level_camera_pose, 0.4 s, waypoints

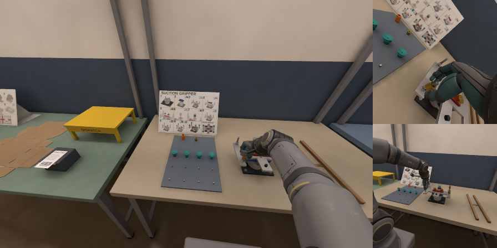R 266 444 381, 1 100 0, 8 0 100, 25, tips 12 20 104, 20 58 105, 6 58 106. Base. Camera 562, 0 57 82, 100 0 0
R567611345501600500508500600025t500500500i500500500m500500500 B500500500

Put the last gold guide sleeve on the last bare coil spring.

R566605346501600500508500600028t501499500i500502500m500503500
